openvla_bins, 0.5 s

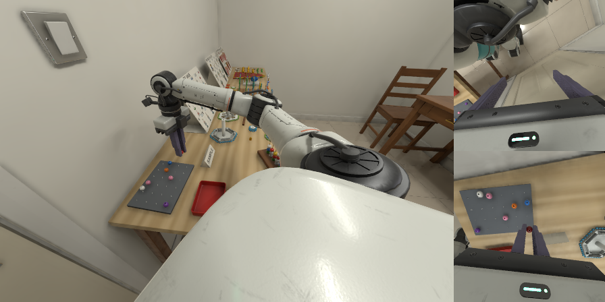R -184 1 621, 0 77 64, 41 -58 71, 16. L -251 324 -82, 0 77 63, -50 55 -67, 128. Base. Head -60 39. Camera 488, 0 -77 -63

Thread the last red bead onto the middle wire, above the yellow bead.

217 114 121 127 166 159 27 128 128 128 128 128 128 255 128 128 128 128 128
